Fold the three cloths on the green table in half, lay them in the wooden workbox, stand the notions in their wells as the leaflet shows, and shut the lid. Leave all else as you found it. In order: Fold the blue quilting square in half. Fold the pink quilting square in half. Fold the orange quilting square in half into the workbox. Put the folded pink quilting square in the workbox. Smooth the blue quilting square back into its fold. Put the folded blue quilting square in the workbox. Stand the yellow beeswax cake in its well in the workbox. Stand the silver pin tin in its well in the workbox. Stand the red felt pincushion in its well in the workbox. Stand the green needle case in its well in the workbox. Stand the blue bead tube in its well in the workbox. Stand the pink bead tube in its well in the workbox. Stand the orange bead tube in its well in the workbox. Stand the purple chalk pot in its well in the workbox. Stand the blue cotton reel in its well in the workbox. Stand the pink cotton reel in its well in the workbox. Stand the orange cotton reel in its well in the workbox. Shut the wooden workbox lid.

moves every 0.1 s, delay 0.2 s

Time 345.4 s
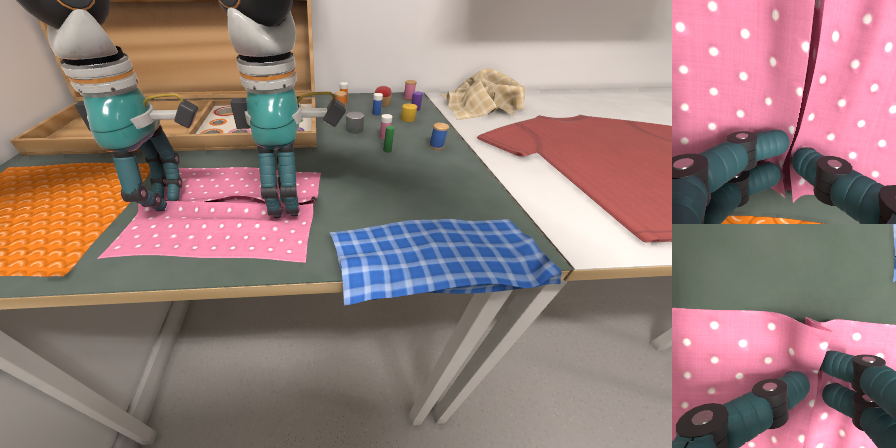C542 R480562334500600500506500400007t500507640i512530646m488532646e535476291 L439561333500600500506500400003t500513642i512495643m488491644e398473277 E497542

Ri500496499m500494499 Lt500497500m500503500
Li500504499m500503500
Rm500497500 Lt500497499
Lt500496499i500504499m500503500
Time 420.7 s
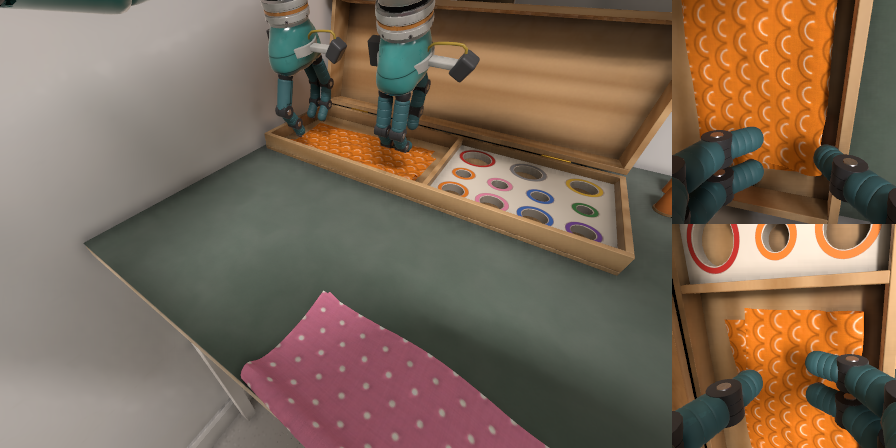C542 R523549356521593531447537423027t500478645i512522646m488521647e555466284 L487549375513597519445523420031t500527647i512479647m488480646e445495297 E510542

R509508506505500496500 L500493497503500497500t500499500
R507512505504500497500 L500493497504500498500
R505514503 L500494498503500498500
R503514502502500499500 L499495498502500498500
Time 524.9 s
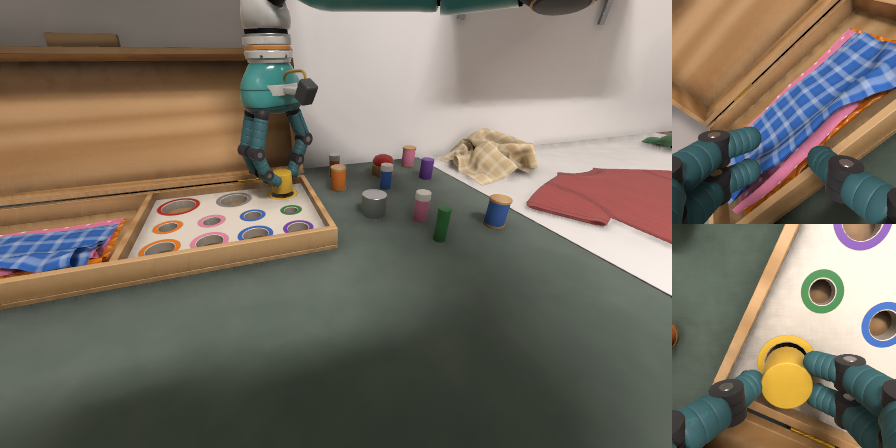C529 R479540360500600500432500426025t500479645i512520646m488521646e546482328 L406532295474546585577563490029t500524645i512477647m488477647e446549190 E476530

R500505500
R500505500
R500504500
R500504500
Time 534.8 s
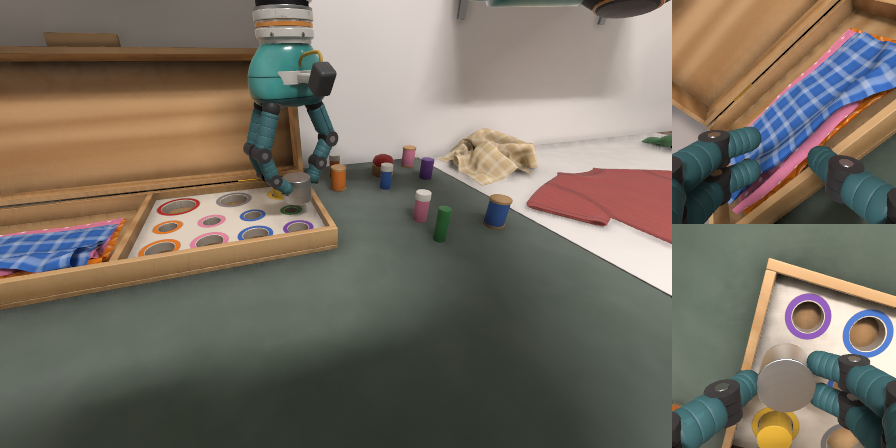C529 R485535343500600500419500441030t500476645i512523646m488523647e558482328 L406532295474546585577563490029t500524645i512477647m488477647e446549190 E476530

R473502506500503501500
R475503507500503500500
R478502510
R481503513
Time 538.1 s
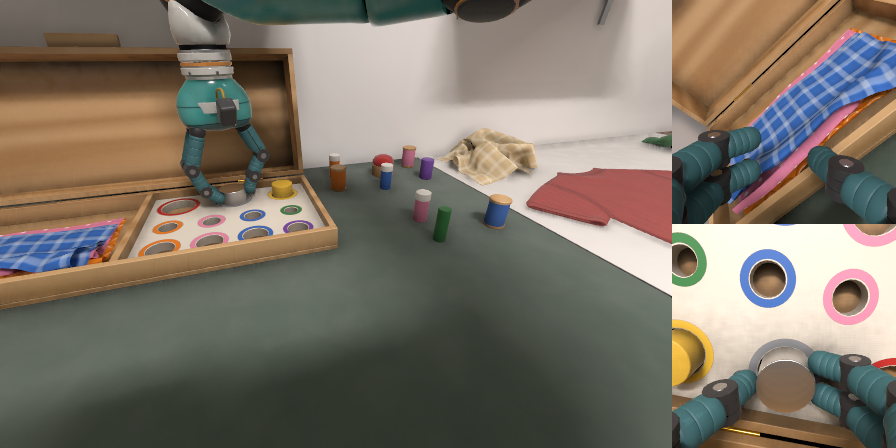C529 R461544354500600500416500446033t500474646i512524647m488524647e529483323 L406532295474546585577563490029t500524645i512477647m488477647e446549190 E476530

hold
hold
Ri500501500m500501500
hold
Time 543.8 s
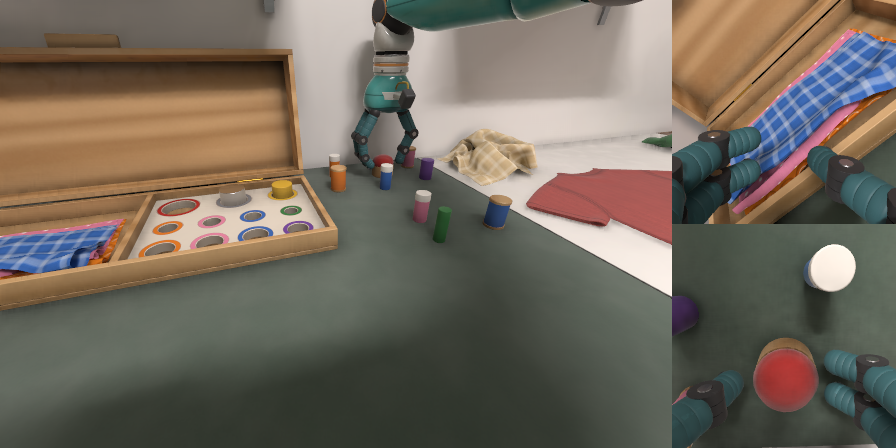C529 R523545394500600500405500470050t500466646i512533647m488533647e558480329 L406532295474546585577563490029t500524645i512477647m488477647e446549190 E476530

Rt500506500i500495500m500495500
Rt500506500i500495500m500495500
Rt500502499i500499500m500499500
Rt500505498i500497499m500497499
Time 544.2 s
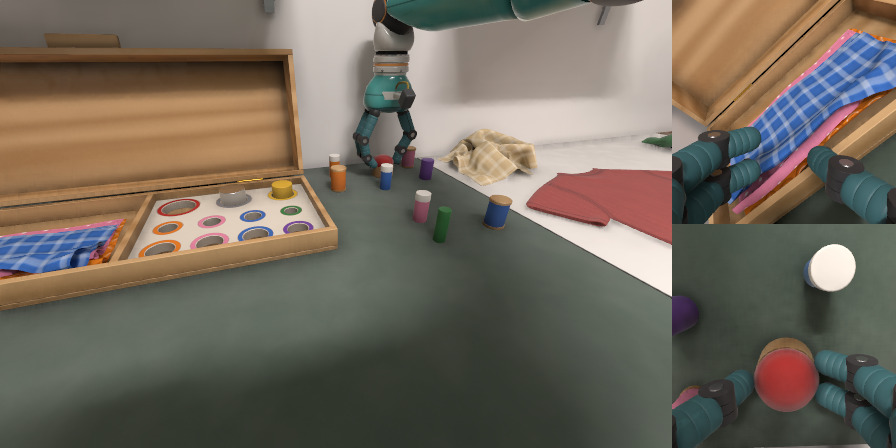C529 R523545394500600500405500470037t500473646i512527647m488527647e558480329 L406532295474546585577563490029t500524645i512477647m488477647e446549190 E476530

Rt500508497i500495498m500495498
hold
Ri500494499m500495499
hold
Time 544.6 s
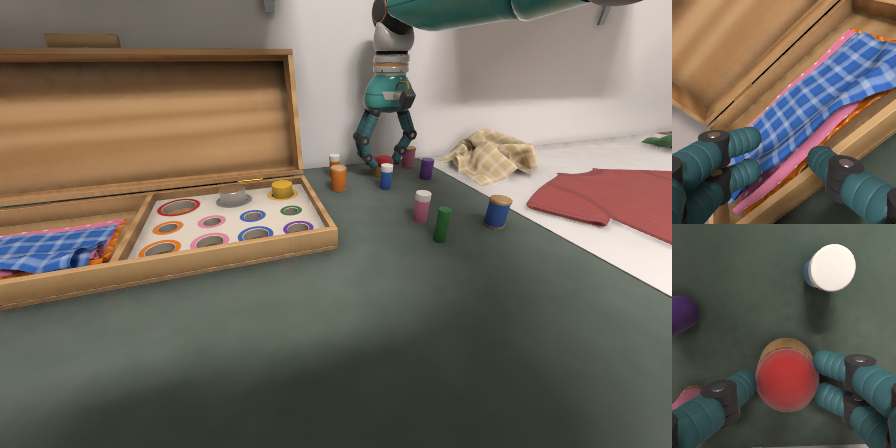C529 R523545394500600500405500470035t500474645i512526646m488526646e558480329 L406532295474546585577563490029t500524645i512477647m488477647e446549190 E476530

hold
hold
hold
hold
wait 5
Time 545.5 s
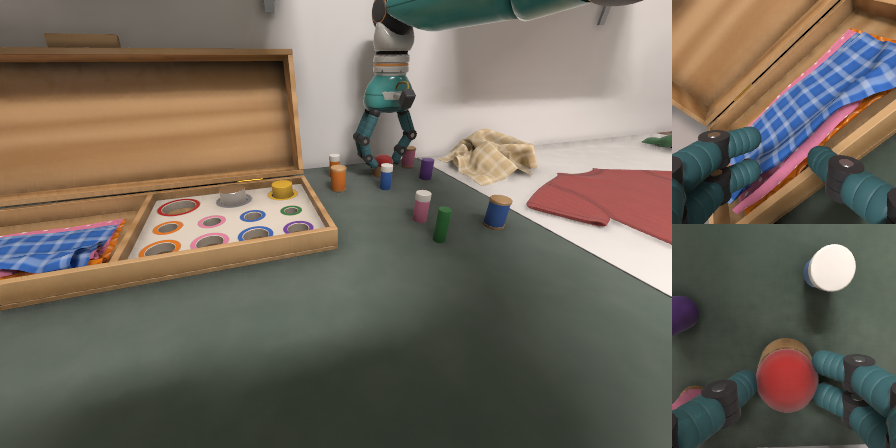C529 R523545394500600500405500470034t500475645i512526647m488526646e558480329 L406532295474546585577563490029t500524645i512477647m488477647e446549190 E476530

hold
R500494500
R500487500
R500482500
R500481500
R500481498
R499483495
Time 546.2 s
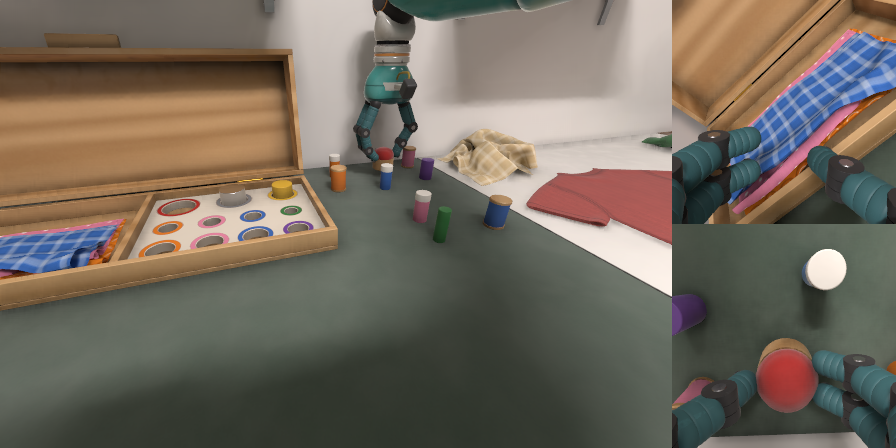C529 R523541394500600500405500470034t500475645i512526647m488526646e559478329 L406532295474546585577563490029t500524645i512477647m488477647e446549190 E476530

R496488489500497500500
R494492482499494500500e517496499
R492496477499492500500
R491497474500491500500
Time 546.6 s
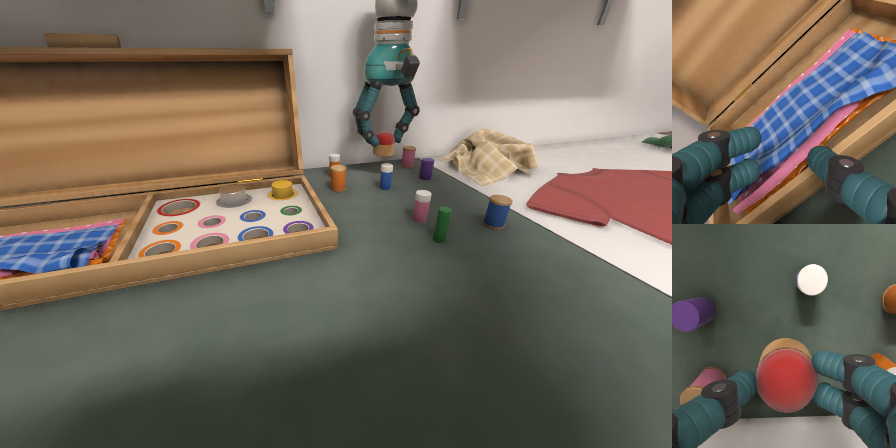C529 R522533392500600500405500469034t500475645i512526647m488526646e563476329 L405532295474546585577563490029t500524645i512477647m488477647e446549190 E476530

R490499472500491500500
R490498471499492500500
R489500470499493500500
R488501470500493500500
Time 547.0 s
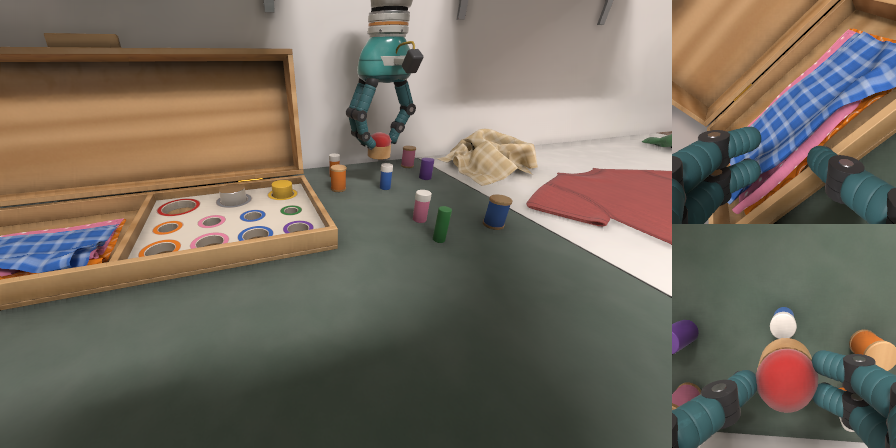C529 R518532381500600501410500457034t500475645i512526647m488526646e571475328 L406532295474546585577563490029t500524645i512477647m488477647e446549190 E476530

R487502468499493500500
R487501468499493500500
R487501467499493500500
R486502466500493500500
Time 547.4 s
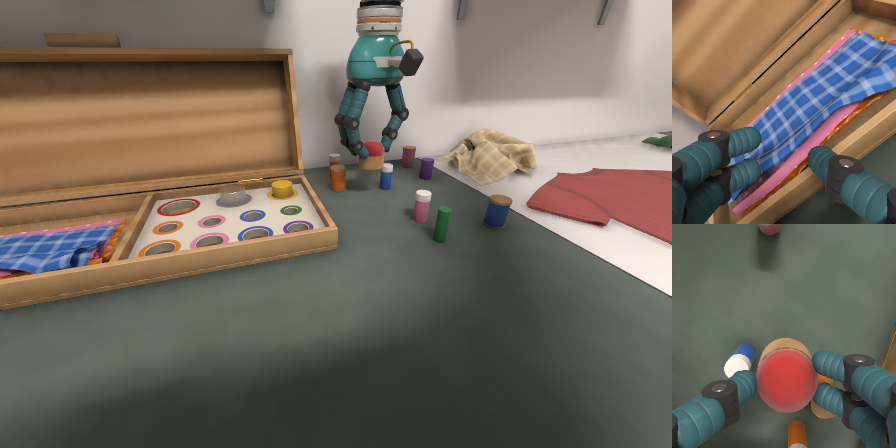C529 R513532368500600500415500447034t500475645i512526647m488526646e576477327 L406532295474546585577563490029t500524645i512477647m488477647e446549190 E476530

R484502468500493500500
R482502471499492500500
R476503476499491500500
R470504480500491500500e477503504
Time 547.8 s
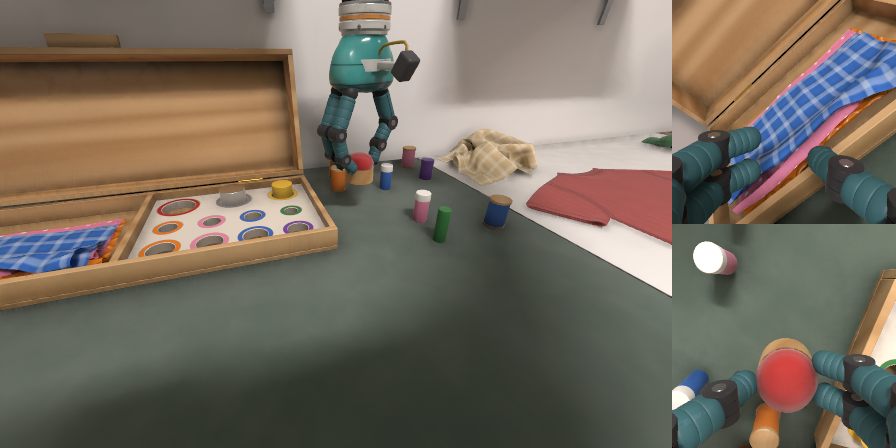C529 R507533354500600501421500439034t500475645i512526647m488526646e577479326 L406532295474546585577563490029t500524645i512477647m488477647e446549190 E476530

R467504483500491500500e473502504
R467503484499491500500
R467504485499490500500
R466503488500490501500
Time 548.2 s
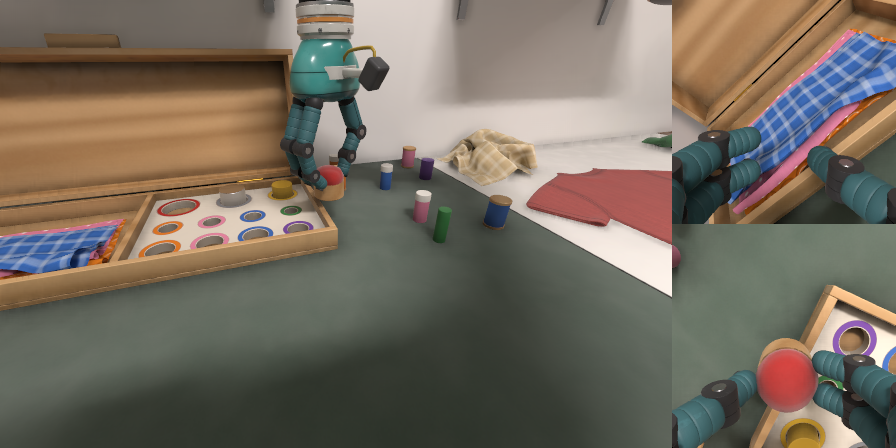C529 R495534345500600500430500429034t500475645i512526647m488526646e568480328 L405532295474546585577563490029t500524645i512477647m488477647e446549190 E476530

R465502491501492501500
R465501494500492500500
R466501496500492500500
R467501497500493500500
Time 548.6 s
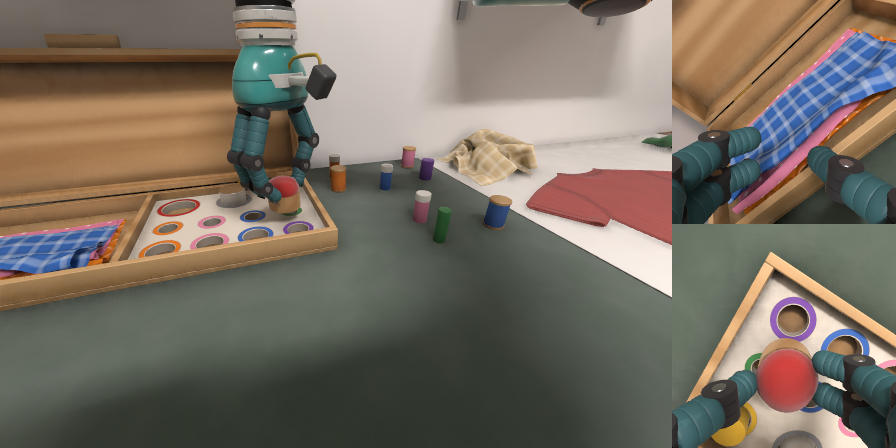C529 R481536339500600500440500420034t500475645i512526647m488526646e555482328 L406532295474546585577563490029t500524645i512477647m488477647e447549190 E476530

R468501497500493500500
R469501497500493500500
R470501499501494501500
R472501502501494501500
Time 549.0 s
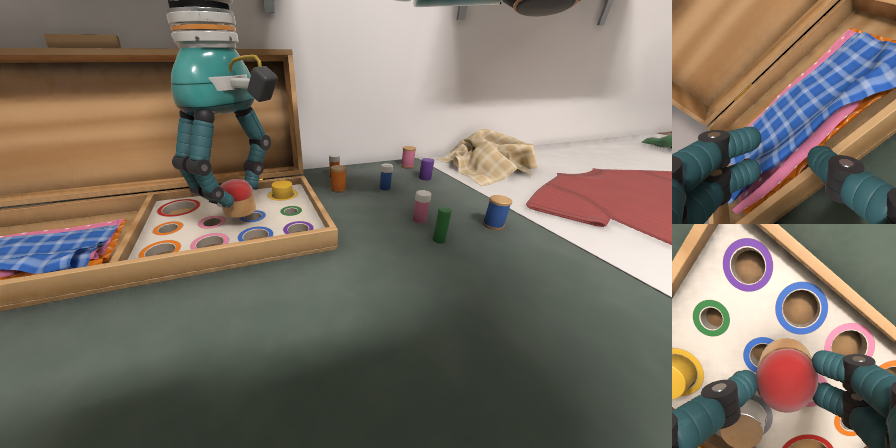C529 R467536338501600499449500414034t500475645i512526647m488526646e540482327 L406532295474546585577563490029t500524645i512477647m488477647e447549190 E476530

R475501506500494500500
R477502509500494500500
R479502511500494501500t500506499i500494498m500495499
R480502512501495501500
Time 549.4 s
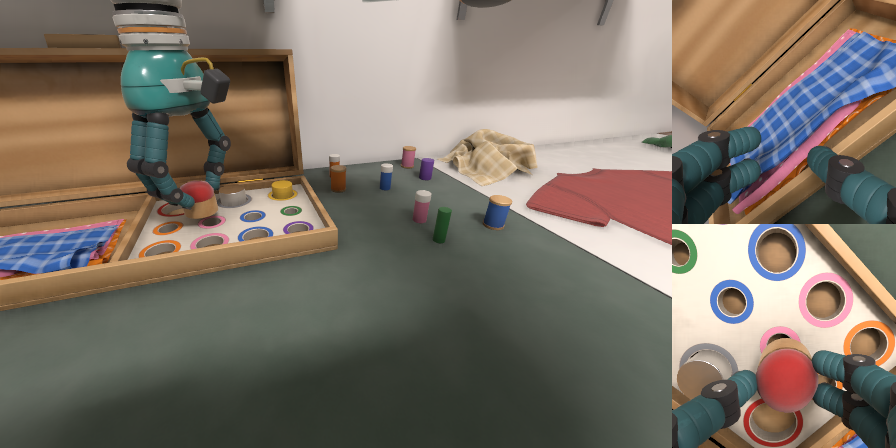C529 R455537338500600499457500410034t500475645i512526647m488526646e527481323 L406532295474546585577563490029t500524645i512477647m488477647e447549190 E476530

R483502513501497500500
R486502514
R489502514500499500500
R492502512
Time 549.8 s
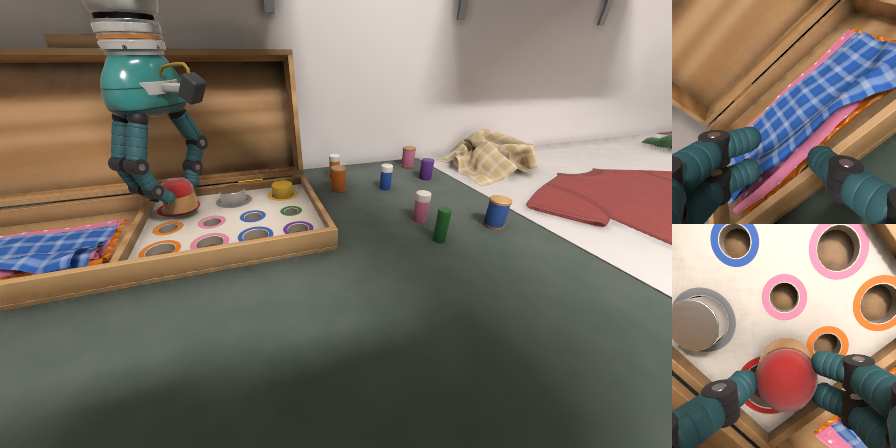C529 R446538343500600500464500407034t500474646i512525646m488525646e516478318 L406532295474546585577563490029t500524645i512477647m488477647e447549190 E476530

R495501507
R498500503
hold
hold
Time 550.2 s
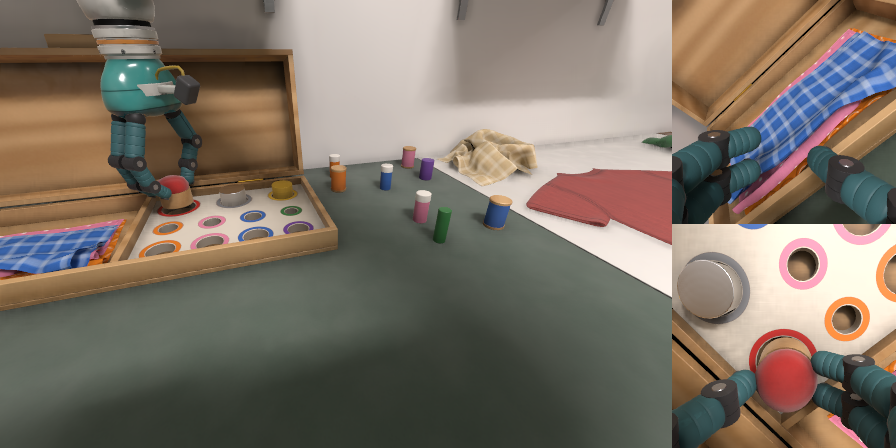C529 R442539348500600499465499406034t500474646i512525646m488525646e508476313 L406532295474546585577563490029t500524645i512477647m488477647e447549190 E476530

R500501501
R501502501
R500502501
R500503501
R500504500
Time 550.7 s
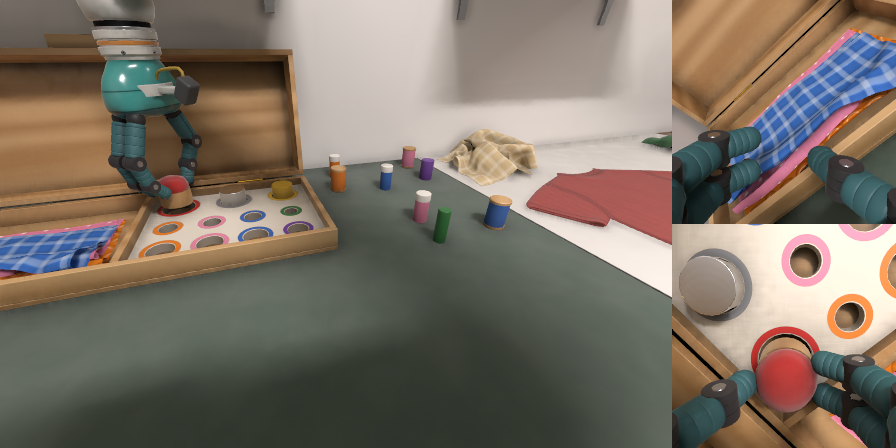C529 R442539349500600500465500406034t500474646i512525646m488525646e508476313 L405532295474546585577563490029t500524645i512477647m488477647e447549190 E476530

R500505499
R500505500
R500504500
R500504500
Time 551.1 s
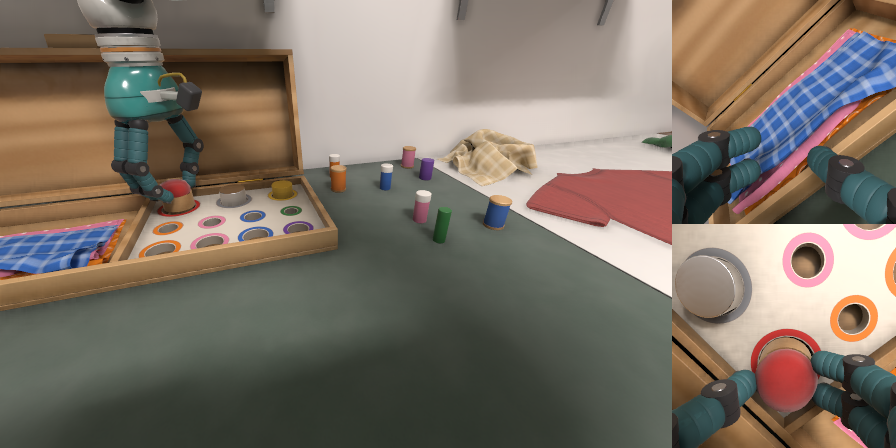C529 R443541349500600500465500406034t500474646i512525646m488525646e508477313 L406532295474546585577563490029t500524645i512477647m488477647e447549190 E476530

R500504500
R500503500
R500502500
hold
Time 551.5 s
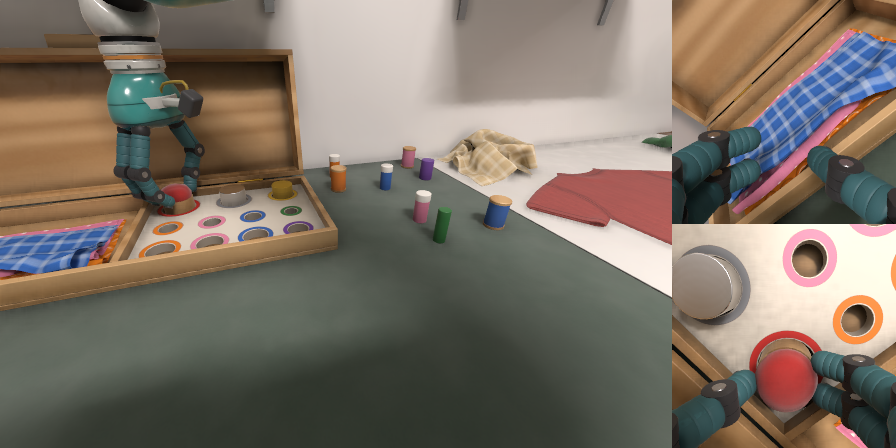C529 R442543349500600500465500406034t500474646i512525646m488525646e507478312 L406532295474546585577563490029t500524645i512477647m488477647e446549190 E476530

R500501500
hold
hold
Rt500505499i500497499m500497499
Rt500502500i500499500m500499500
